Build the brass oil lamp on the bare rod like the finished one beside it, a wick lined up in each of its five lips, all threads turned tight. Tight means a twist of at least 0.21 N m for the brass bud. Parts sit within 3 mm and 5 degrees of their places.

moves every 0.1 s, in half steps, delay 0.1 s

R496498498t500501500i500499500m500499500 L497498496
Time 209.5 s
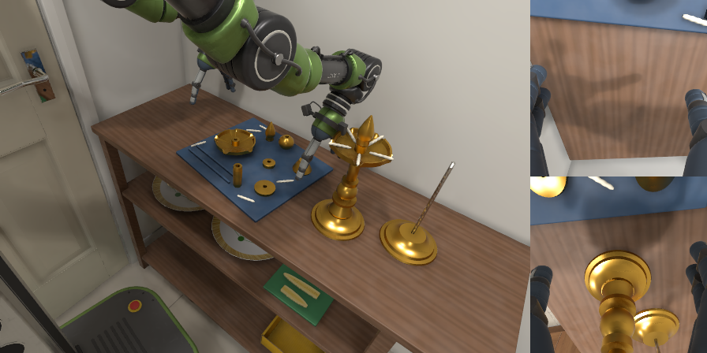C542 R542629411500600500572500569126t500425646i512574647m488574647e496543367 L466629491500600500428500431126t500575645i512426647m488426647e420543447

R498496504501490498500t500509500i500491500m500491500 L504500493503502495500
R499492513504474497500t500512500i500488500m500488500 L515502485507508488500
R501484528505450496500t500511500i500489500m500489500 L525508471513514480500
R499476543507424495500t500510499i500490499m500490499 L533512452518520471500
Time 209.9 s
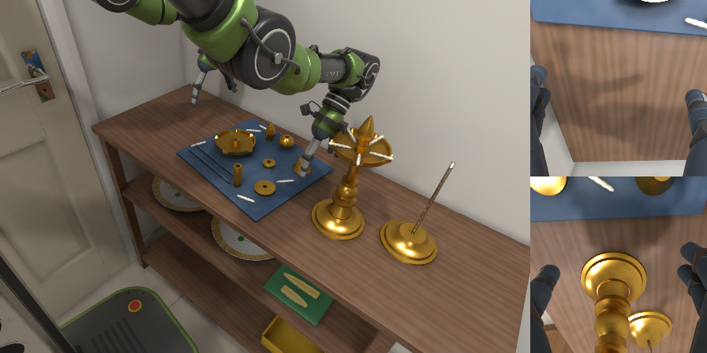C542 R542629413501600501566499575111t500435646i512564647m488564647e496543368 L468630490504600502426504433126t500575645i512426647m488426647e419545446

R497464555506404497500t500511500i500489500m500489500 L529514434521524466500
R496452562502392501500t500511500i500489500m500489500 L519510419522526464500
R492440564497388501500t500512500i500488500m500488500 L496510404521526466500
R487430561495386502500t500511500i500489500m500489500 L472510393520524468500
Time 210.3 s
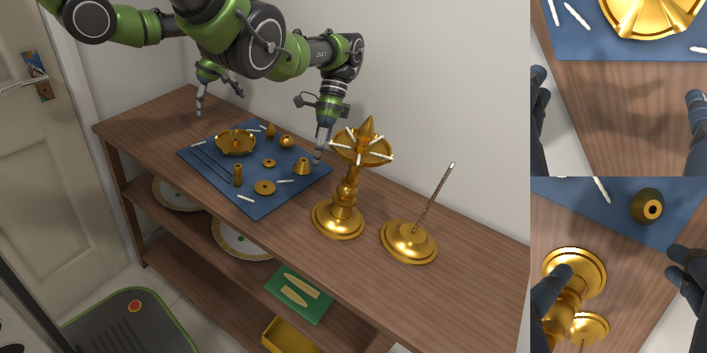C542 R543623422500600504518496598086t500447646i512551647m488551647e492542373 L473632480523597512421526445126t500575645i512426647m488426647e409557432

R482424558494386499500t500511500i500489500m500489500 L441514383517522473500
R478420552495390497500t500503500i500498500m500498500 L414518375513520475500
R479428543497404496500t500514498i500489499m500489499 L387528374509514484500
R482442533497422496500t500502500i500498500m500498500 L368536379505508491500
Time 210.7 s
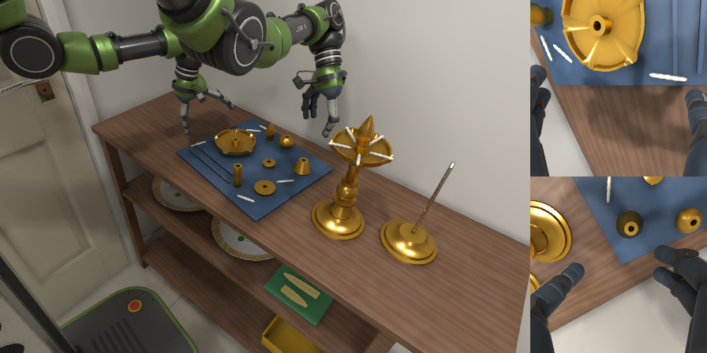C542 R540611433499600501455499589066t500458646i512541647m488541647e486543376 L464635461539590517420543458126t500575645i512426647m488426647e388568412

R488462521499448497500t500514498i500488499m500488499 L358544388500504500500
R494480511t500498500i500500501m500500501 L354550397497500505500
Rt500498500i500501500m500501500 L352554405494496511500
L349556410492492514500
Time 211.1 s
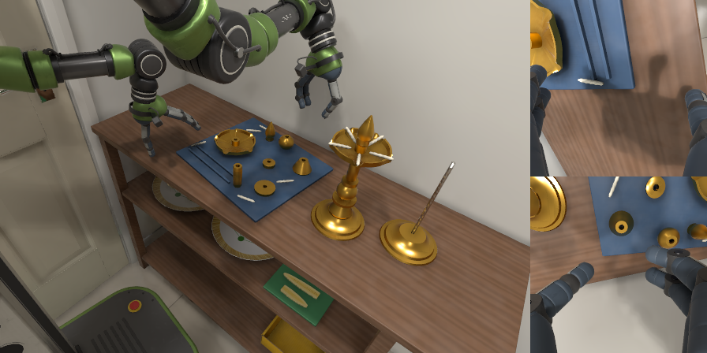C542 R538604436500600500431500572051t500466645i512534647m488534647e481546375 L440642442540590517419543460126t500575645i512426647m488426647e363569396

L345558413492490518500
L344558414491488520500
L344556414489488524500
L344554414489486524500
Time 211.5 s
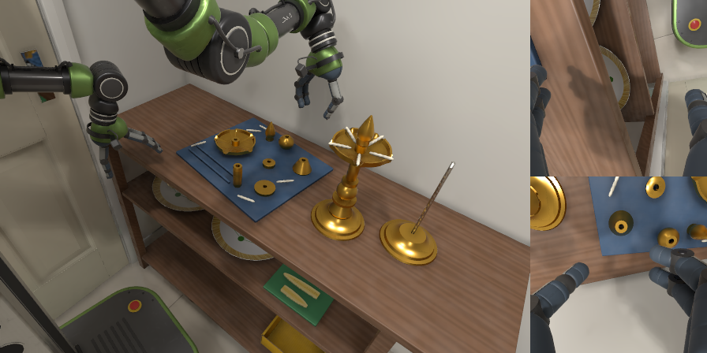C542 R538605436500600500431500572057t500462645i512537647m488537647e481546375 L415652427530594515418533454126t500575645i512426647m488426647e346565385

L361546421489488524500
L384538434491490520500
L424522456495494513500
L459512475
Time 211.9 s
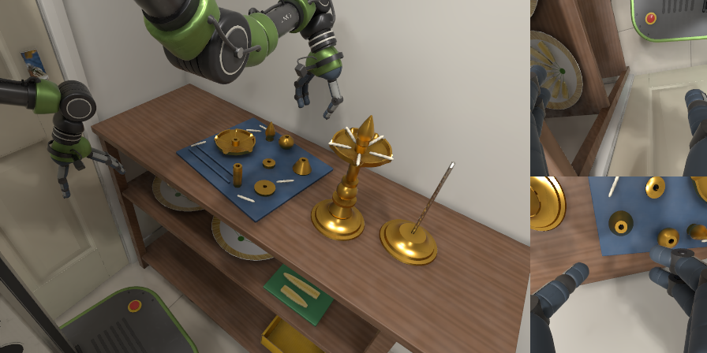C542 R538605436500600500431500572057t500462645i512537647m488537647e481546375 L392660415517598510418520447126t500575645i512426647m488426647e335559377

L485504490498498504500
hold
hold
hold
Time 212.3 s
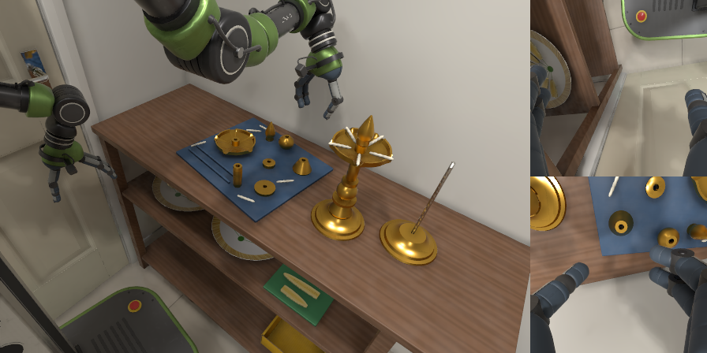C542 R538605436500600500431500572057t500462645i512537647m488537647e481546375 L389661413515598510418517445126t500575645i512426647m488426647e334558376

hold
hold
R497498496 L499498497
hold
R497498496
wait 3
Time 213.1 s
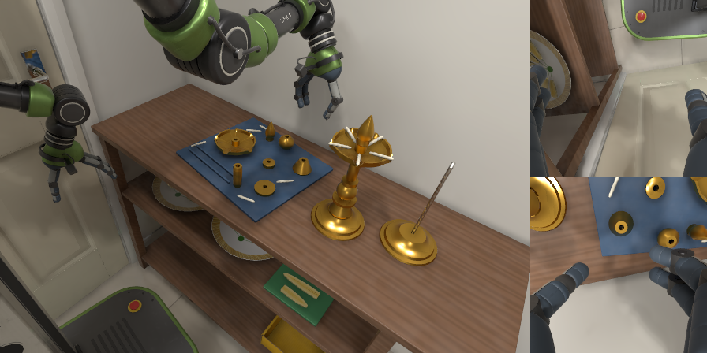C542 R538605436500600500431500572057t500462645i512537647m488537647e481546375 L389661413515598509418517445126t500575645i512426647m488426647e334558376

R499502497 L499504497
R499512497e502512501 L499514497e499514502
R499526497e502528501 L499528497e499530502
R499544497e502544501 L498544499e500546500
R499558497e502550501 L500558500e504554502
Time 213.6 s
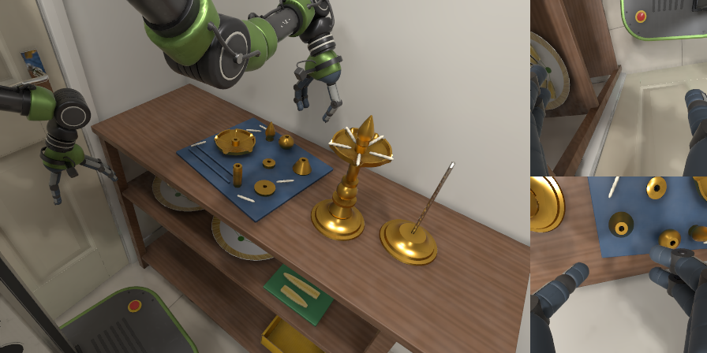C542 R538607436500600500431500572057t500462645i512537647m488537647e481548375 L389664412515598509418517445126t500575645i512426647m488426647e334560376

R498560499e502552501 L500560500e504556502
R498560499e502552501 L501560498e503556504
R498554499e502552501 L499556497e502554501
R499554497e502552501 L499554497e500554500
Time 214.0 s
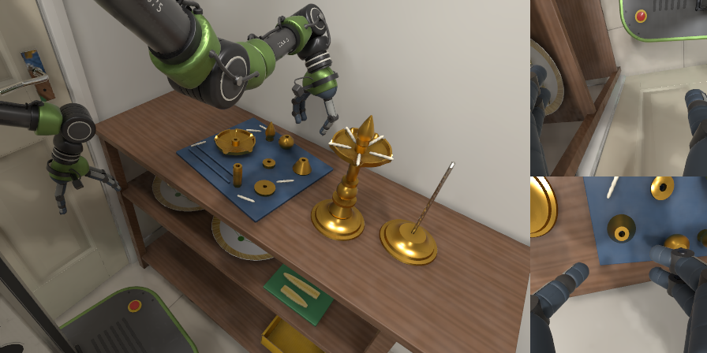C542 R538618436500600500431500572057t500462645i512537647m488537647e481557375 L389674413515598509418517445126t500575645i512426647m488426647e334569377

R499552497e502552501 L498552499e500554500
R499552497e502552501 L498552499e500554500
R499548497e502552501 L498550499e500552500
R499550497e502552501 L499552497e500552500
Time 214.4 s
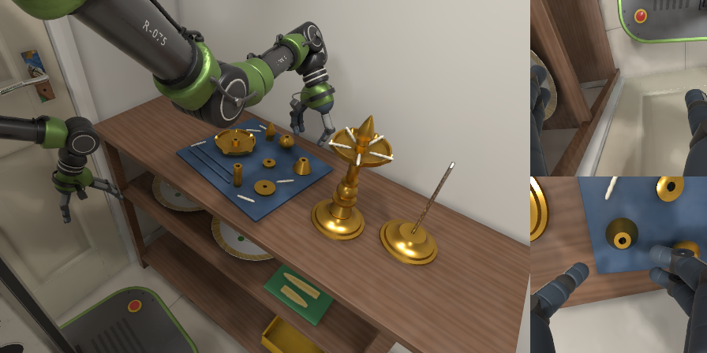C542 R538627436500600500431500572057t500462645i512537647m488537647e481566375 L389683413515598510418517445126t500575645i512426647m488426647e334578377

R499548497e502552501 L499550497e500552500
R499550497e502552501 L499552497e500554500
R498548499e502552501 L498548499e498552499
R498540499e502552501 L498540499e496550498
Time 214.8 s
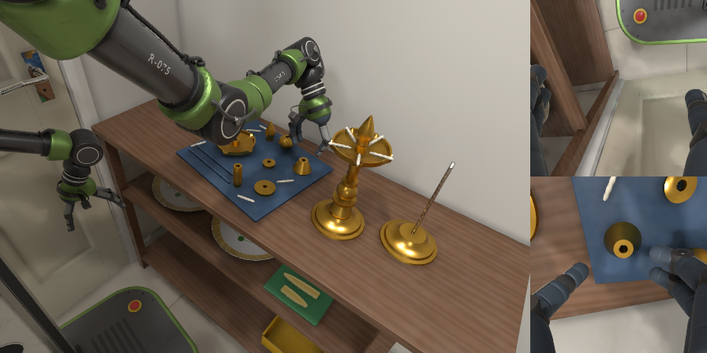C542 R538635436500600500431500572057t500462645i512537647m488537647e481575375 L389692412515598509418517445126t500575645i512426647m488426647e334587377

R498526499e502540501 L500526500e495538497
hold
hold
hold
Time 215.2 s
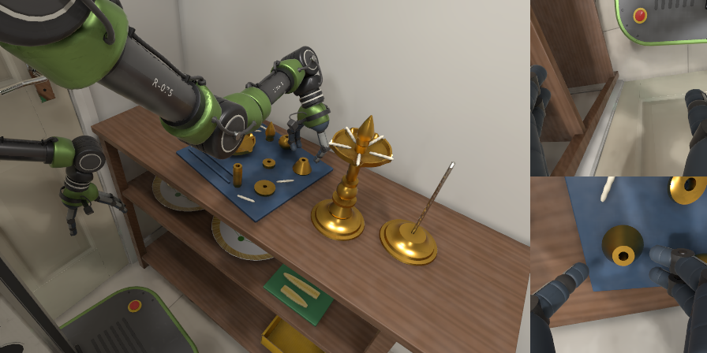C542 R538640436500600500431500572057t500462645i512537647m488537647e481582375 L389696413514598509418517445126t500575645i512426647m488426647e333593376

hold
R500520500500504500500
R498538504500508500500
R498556504500508500500
R496560503500506500500
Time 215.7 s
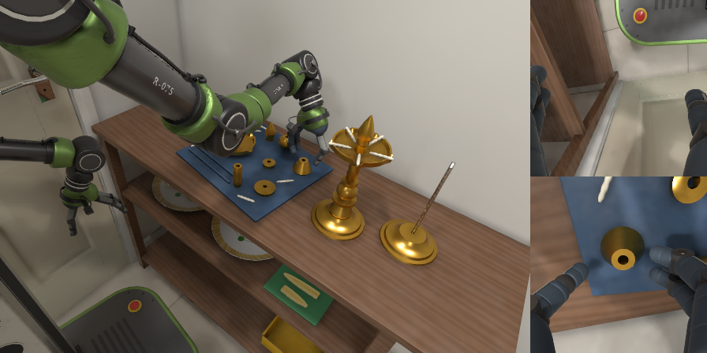C542 R538644436500600500433500574057t500462645i512537647m488537647e481581376 L389696412515598509418517445126t500575645i512426647m488426647e333594376

R498552499
R500540496
R508524486
R517510477
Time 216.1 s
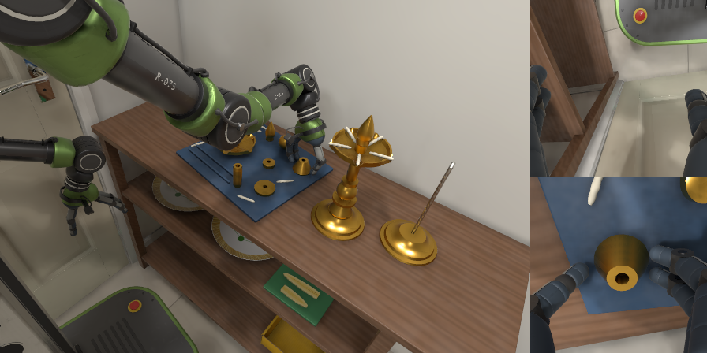C542 R538652437500600500434500575057t500462645i512537647m488537647e482579378 L389696413515598509418517445126t500575645i512426647m488426647e334594376

R527502467 L499500497
R532500458i500499500m500499500
R533500457i500497500
R530500462m500497500
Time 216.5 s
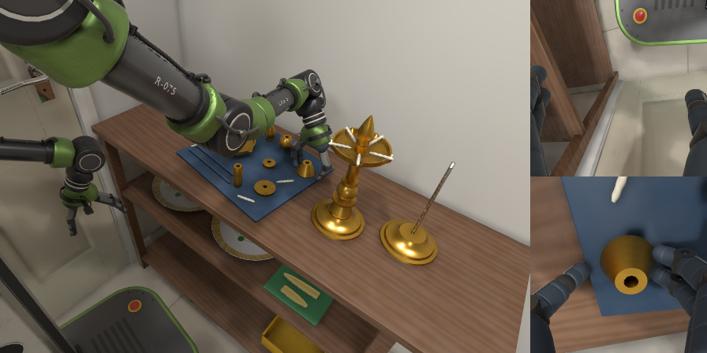C542 R542653432500600500434500575060t500462645i512539647m488539647e483581375 L389696412515598509418517445126t500575645i512426647m488426647e333594376

R519500474i500496500
R510500485503500499500m500496500
R502500492513500498500i500496500
R499500493526500494500i500496500
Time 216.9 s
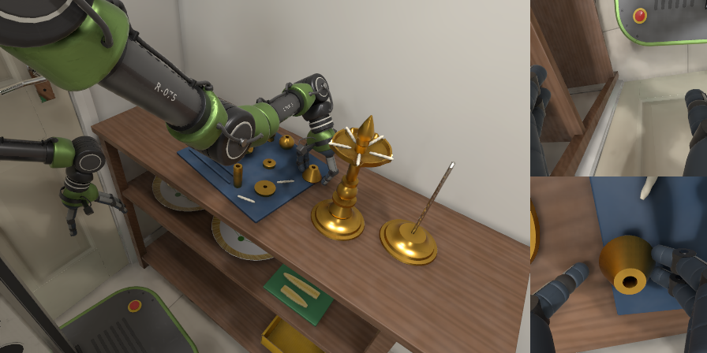C542 R545653428500600501434499575058t500462645i512538647m488538647e484583372 L389696412515598509418517445126t500575645i512426647m488426647e333594376

R499500490539498492500i500496500m500497500
R497500489546496491500
R497500489550494491500m500501500
R496500491549494490500
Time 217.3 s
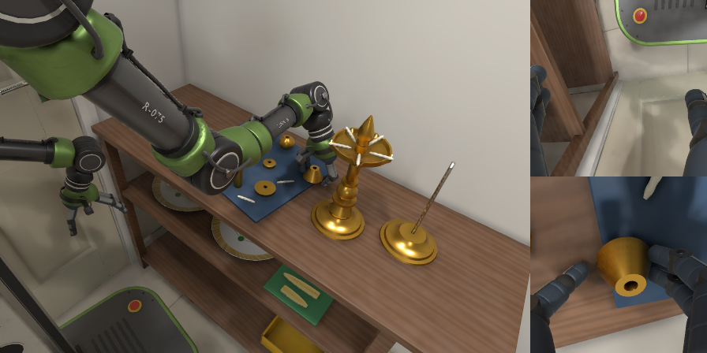C542 R545653427503597522433486573056t500462645i512535647m488535647e479591362 L389696412515598509418517445126t500575645i512426647m488426647e333594376

R498502492536496492500i500501500
R498506495523496496500i500502500
R499506497510498499500
R500504500
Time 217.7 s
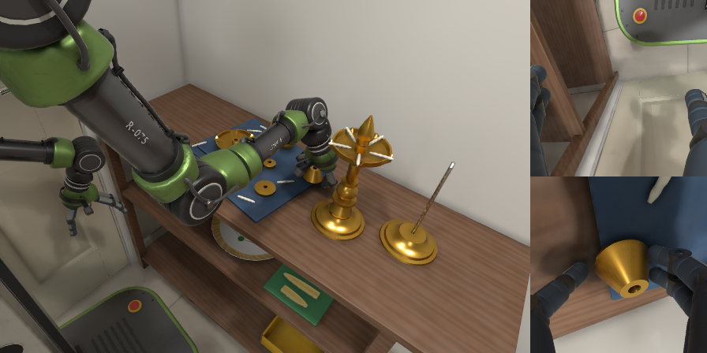C542 R545654427506591541430474567056t500462645i512536647m488537647e473597351 L389696412515598509418517445126t500575645i512426647m488426647e333594376

Ri500501500
hold
Rt500499501
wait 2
R498504504t500498501
R498506504
Rt500498500
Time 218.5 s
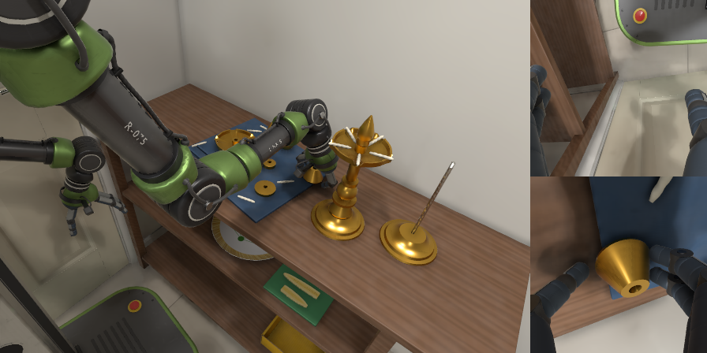C542 R545654427506591542430474567057t500463646i512536647m488537647e473598350 L389696412515598509418517445126t500575645i512426647m488426647e334594376

hold
hold
Rt500505500i500495500m500495500
hold
R497506501i500495500m500495500
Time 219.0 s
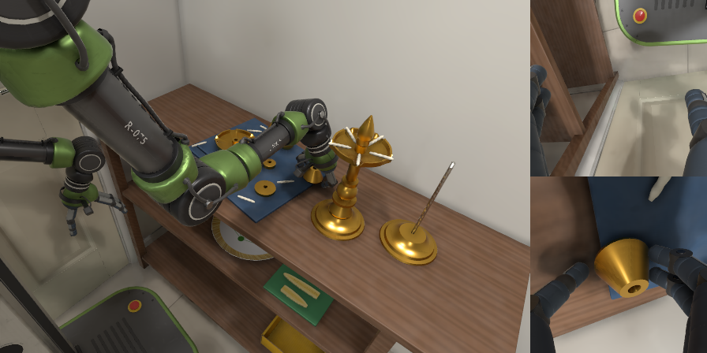C542 R545654427507591542430475567054t500464645i512535647m488535647e473598350 L389696412515598509418517445126t500575645i512426647m488426647e334594376

R497506501t500505500i500500499m500499500
R498506499500498500500t500505500i500501500
Rt500505500
Rt500504499i500496499m500495499
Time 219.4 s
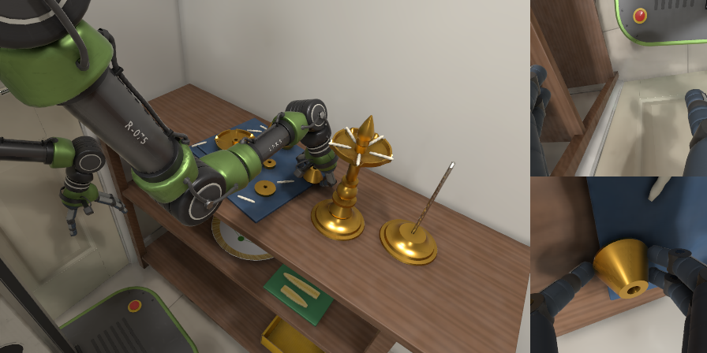C542 R545654427507591542430474566048t500469645i512535647m488533647e473598350 L389696412515598509418517445126t500575645i512426647m488426647e334594376

Rt500515496i500485497m500485497
Rt500525491i500476494m500476494
R496500498t500529489i500474494m500474493
R498486499t500529488i500474493
R504468502497498501500
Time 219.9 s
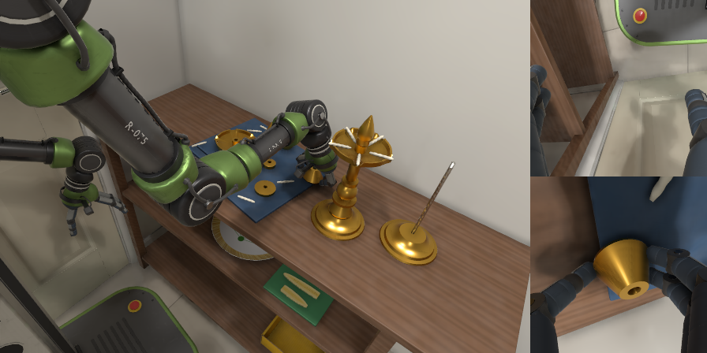C542 R545654427506591542430474566043t500471645i512533646m488531646e473598350 L389696412514598509418517445126t500575645i512426647m488426647e334594376

R529448518490496501500
R560434533481492501500t500528489m500474492
R597432540477482505500
R623436533476470510500
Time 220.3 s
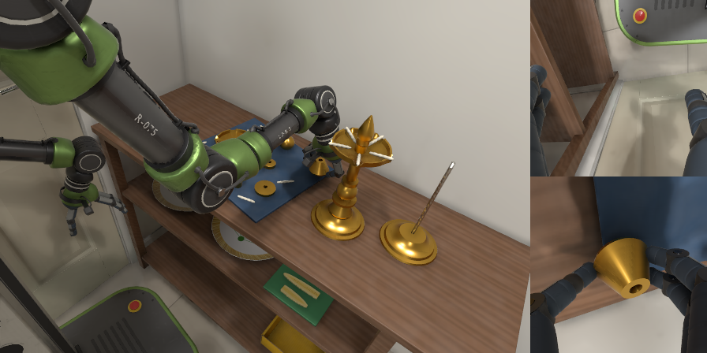C542 R551647431504593536428478566043t500472644i512532646m488531647e477595355 L389696412514598509418517445126t500575645i512426647m488426647e333594376

R639434513484460516500
R641428488491454520500
R630418462499458522500
R615408440503466520500
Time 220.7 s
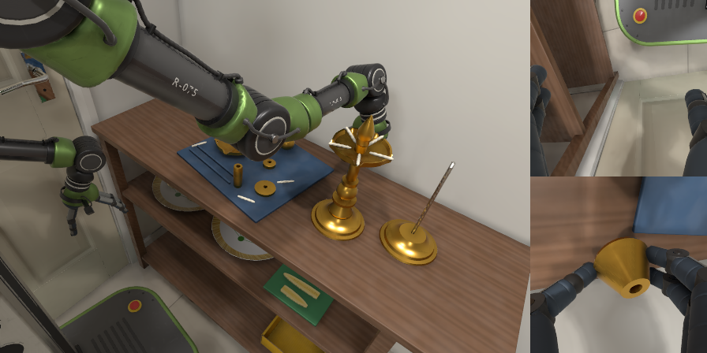C542 R573637433488596526417476550043t500472644i512532646m488531647e498576369 L389696413514599509418517445126t500575645i512426647m488426647e333594376

R592398420506482510500
R569390408508496502500
R548384401507508495500
R534382397507516492500
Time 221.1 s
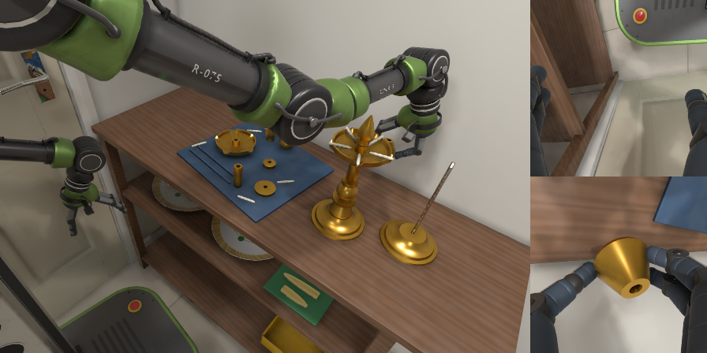C542 R589621420479594527414469540043t500472644i512532646m488531647e513564366 L389696412514598509418517445126t500575645i512426647m488426647e333593376

R526380398506520489500
R523380396506522489500
R522384393508522490500
R523390387508524490500
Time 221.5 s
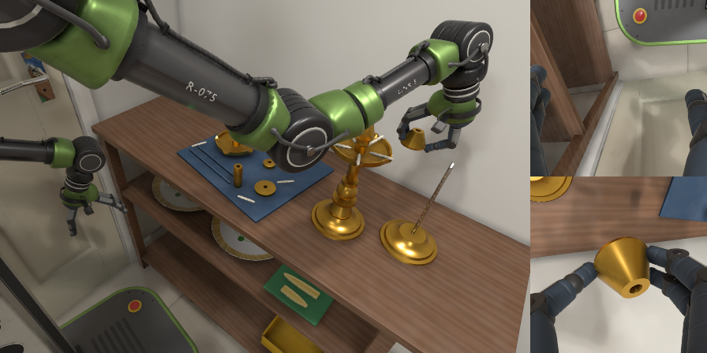C542 R594602403488594532417472549043t500472644i512532646m488531647e513570357 L389696412514598509418517445126t500575645i512426647m488426647e333593376

R523412376510526490500
R521434370511526488500
R516468383510524490500
R510494407509520491500
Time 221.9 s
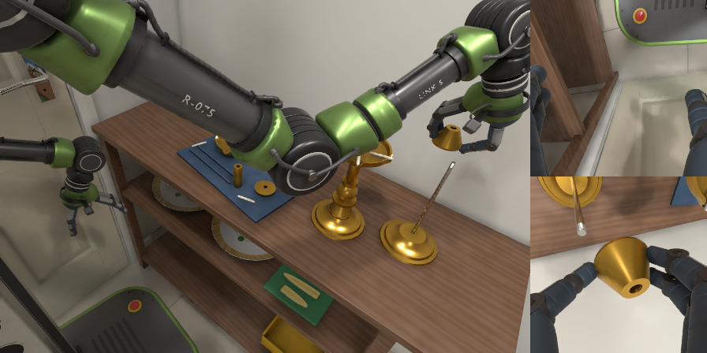C542 R599588383499592539423474559043t500472644i512532646m488531647e515573347 L389696412514599509418517445126t500575645i512426647m488426647e333593376

R504506443
hold
hold
hold
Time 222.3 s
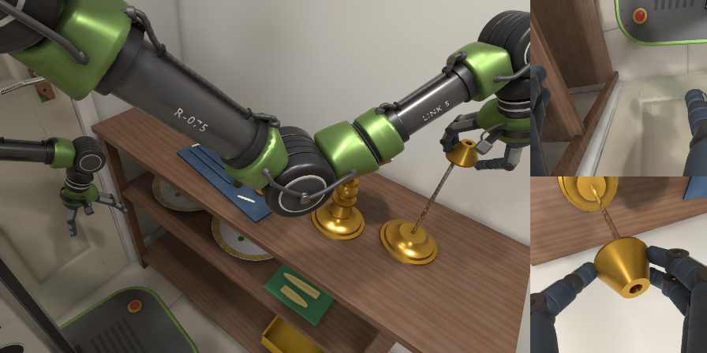C542 R601589374504591542427474563043t500472644i512532646m488531647e513577341 L389696412514598510418517445126t500575645i512426647m488426647e333594376

hold
hold
R496494500
R495494502
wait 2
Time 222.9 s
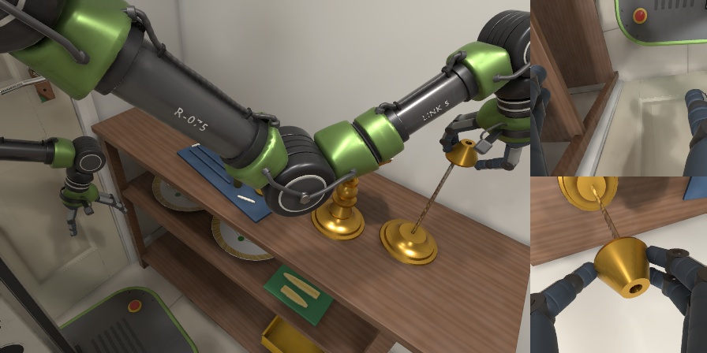C542 R601589374504591542427474563043t500472644i512532646m488531647e513577341 L389696412514598510418517445126t500575645i512426647m488426647e333594376

hold
hold
R494500503499500506500
R490506506496498511500
R492512507496498511500
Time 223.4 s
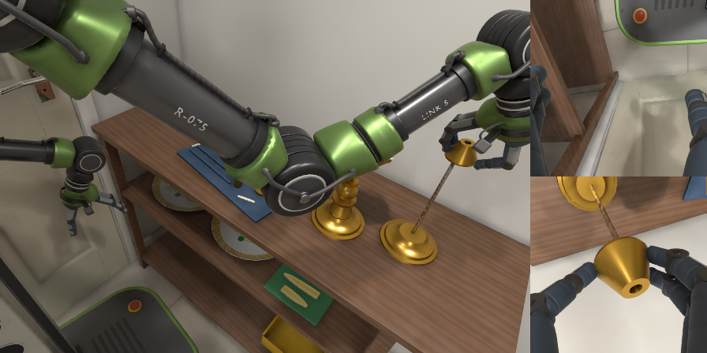C542 R600589374504591542427474563043t500472644i512532646m488531647e513577341 L389696412514598510418517445126t500575645i512426647m488426647e333594376

R494516503
R496518500
R496522500
R496532498
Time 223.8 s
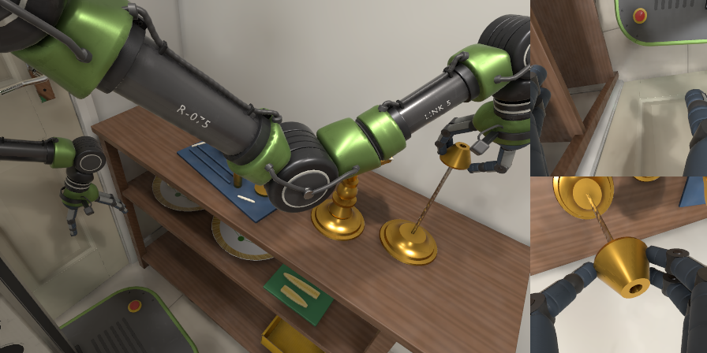C542 R599592375498592540428471563043t500472644i512532646m488531647e514576342 L389696412514599509418517445126t500575645i512426647m488426647e333594376

R496546498503500499500
R496562498504500497500
R496576500505500496500
R496582500505500496500
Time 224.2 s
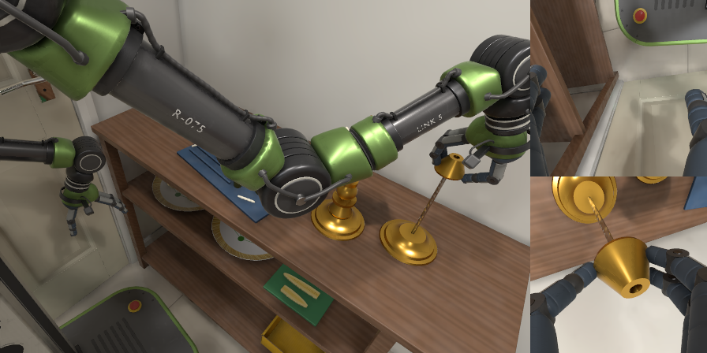C542 R599600375499591541428471563043t500472644i512532646m488531647e512579340 L389696412514598510418517445126t500575645i512426647m488426647e333593376

R496584500
R496584498502500496500
R496586498
R496586500
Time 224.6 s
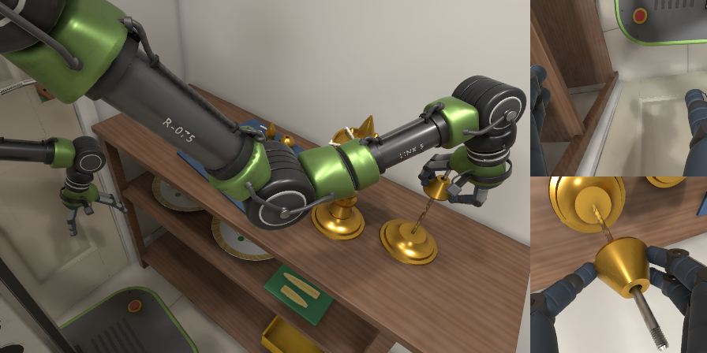C542 R599615375500591543427471562043t500472644i512532646m488531647e507583339 L389696412514598510418517445126t500575645i512426647m488426647e333594376

R496584500
R496584500
R496584498
R496582498
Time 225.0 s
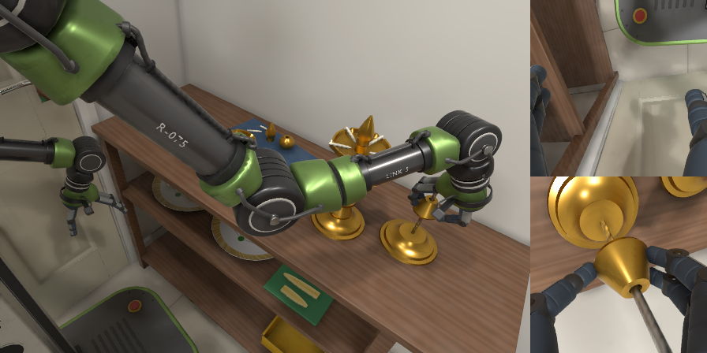C542 R599630375501590543427471562043t500472644i512532646m488531647e504586338 L389696412514598510418517445126t500575645i512426647m488426647e333594376

R496576498
R496560498
R496540500
R496520500
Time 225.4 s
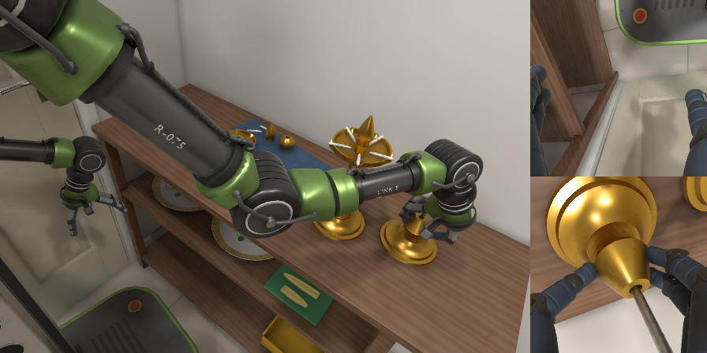C542 R599644375501590543427471562043t500472644i512532646m488531647e503586338 L389696412514598510418517445126t500575645i512426647m488426647e333594376

hold
hold
hold
R497498501t500521493i500481495m500480494
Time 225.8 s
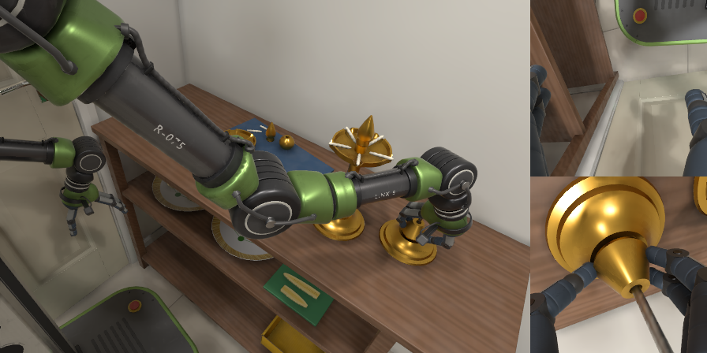C542 R599646375501591542427472562043t500472644i512532646m488531647e503587338 L389696412514598510418517445126t500575645i512426647m488426647e333593376

Rt500507499i500493499m500493499
Rt500499500i500501500m500501500
R498498499t500498500i500502500m500502500
Rt500498500i500504500m500504500
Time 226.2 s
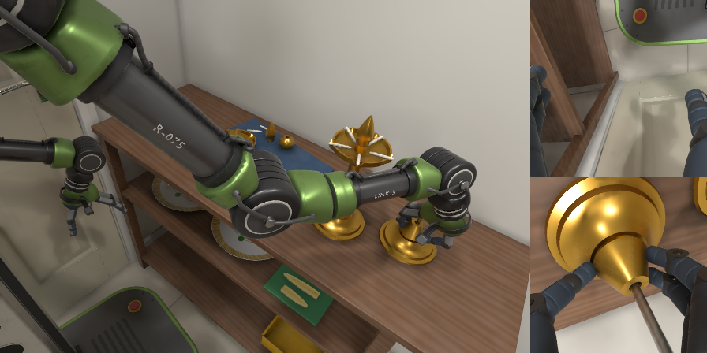C542 R599647375501591542427472562045t500470645i512533646m488532647e503587338 L389696412514598509418517445126t500575645i512426647m488426647e333594376

R493496496500498500500t500496500i500505500m500505500
R475484487501496498500t500487501i500509501m500509500
R449470477500492496500t500487501
R411456471501484489500t500491501i500505500
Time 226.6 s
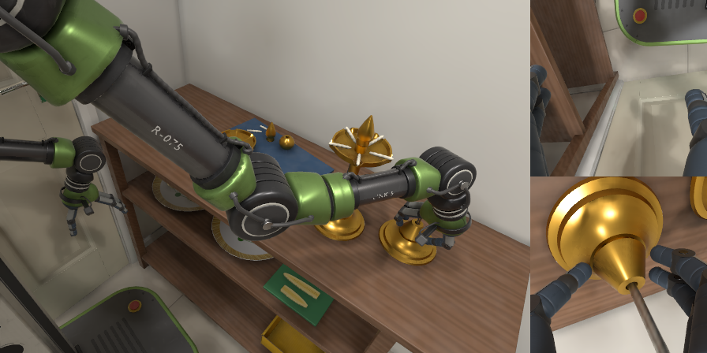C542 R598645374501590543426472561060t500462645i512540647m488539647e502587337 L389696412514599509418517445126t500575645i512426647m488426647e333594376

R378444472500476484500t500497500
R352442483501468478500
R343442496504466477500
R338450512504464477500
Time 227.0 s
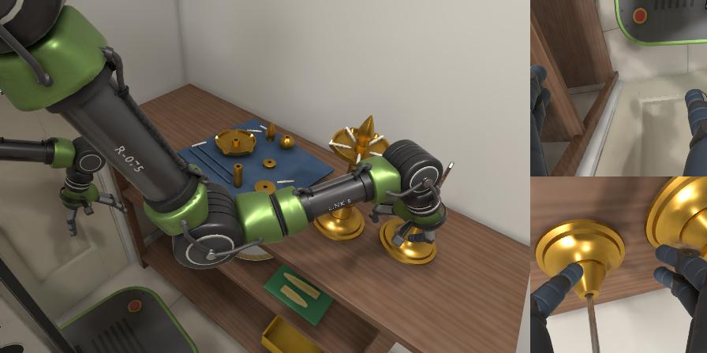C542 R578637370504590543416480550068t500457645i512543647m488542647e483598332 L389696412514598510418517445126t500575645i512426647m488426647e333594376

R339458528504464480500
R341470545503464481500
R345482558502466483500
R352494574499464486500
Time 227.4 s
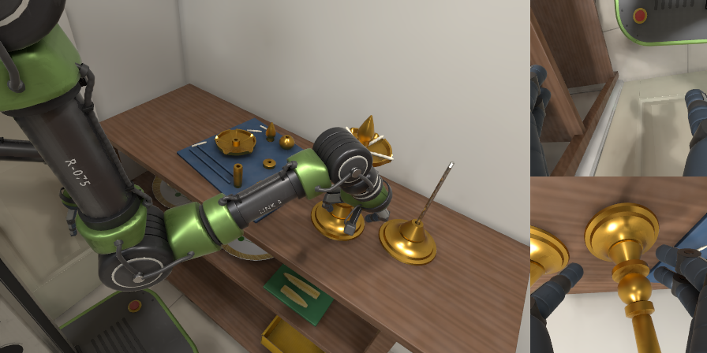C542 R552630374506589546406490532068t500457645i512543646m488542647e458605325 L389696412514598510418517445126t500575645i512426647m488426647e334594376

R362506589497462489500
R374520604494456494500
R387532614489450499500
R397540621485446503500
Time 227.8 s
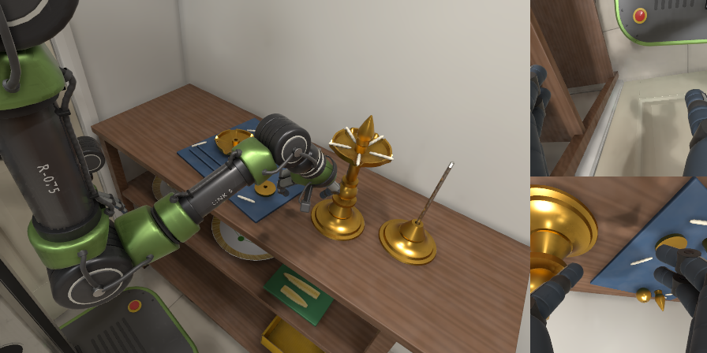C542 R529632389502590544401497510068t500457645i512543646m488542647e444605318 L389696412515598510418517445126t500575645i512426647m488426647e334594376

R406544622484444505500
R422546605486452504500
R440544581490462501500
R465532547
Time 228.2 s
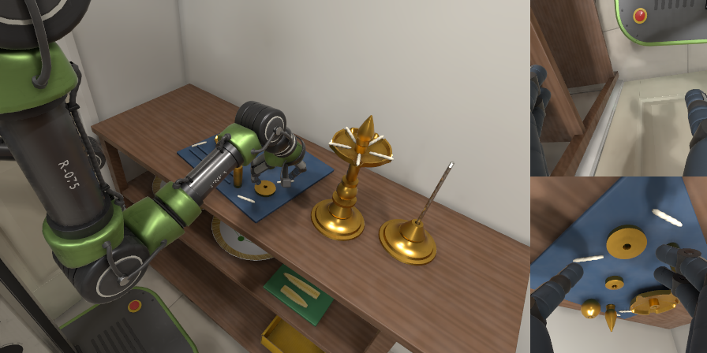C542 R513639408489593534402495481068t500457645i512543646m488542647e447606321 L389696412514598509418517445126t500575645i512426647m488426647e334594376

R483516523497490501500
hold
hold
hold
